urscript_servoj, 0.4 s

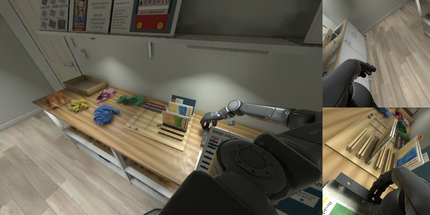R joints 85 120 -111 96 127 -42 -67, 190 -601 74, -1 -1 -100, 94 33 -1, 17, tips 15 30 124, 24 62 126, 6 62 126, -10 43 56, -22 42 51. L joints 100 94 -61 141 83 -105 70, 275 380 344, 0 0 -100, -87 -50 0, 96, tips 15 12 123, 21 -106 124, 4 -106 125, -13 -107 122, -28 -104 102. Torso joints 377. Base. Head -43 39. Camera 51 -60 621, 57 -53 -62, -68 -73 0
servoj([1.4783, 2.0961, -1.9456, 1.6747, 2.2208, -0.7378, -1.1736]) # right
rq_move(209) # right
set_thumb([0.015, 0.030, 0.124]) # right
set_index([0.024, 0.062, 0.126]) # right
set_middle([0.006, 0.062, 0.126]) # right
set_ring([-0.010, 0.043, 0.056]) # right
set_little([-0.022, 0.042, 0.051]) # right
servoj([1.7504, 1.6404, -1.0727, 2.4612, 1.4508, -1.8352, 1.2293]) # left
rq_move(0) # left
set_thumb([0.015, 0.012, 0.123]) # left
set_index([0.021, -0.106, 0.124]) # left
set_middle([0.004, -0.106, 0.125]) # left
set_ring([-0.013, -0.107, 0.122]) # left
set_little([-0.028, -0.104, 0.102]) # left
set_torso([0.377])
set_base([0.000, 0.000, 0.0000])
set_head([-0.7533, 0.6726])

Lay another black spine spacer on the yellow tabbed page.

servoj([1.4587, 2.1198, -1.9480, 1.7181, 2.1999, -0.7066, -1.1517]) # right
rq_move(248) # right
set_thumb([0.016, 0.042, 0.121]) # right
set_index([0.023, 0.056, 0.124]) # right
set_middle([0.006, 0.055, 0.123]) # right
set_little([-0.021, 0.041, 0.052]) # right
servoj([1.7500, 1.6395, -1.0732, 2.4607, 1.4502, -1.8351, 1.2293]) # left
set_head([-0.7506, 0.6718])
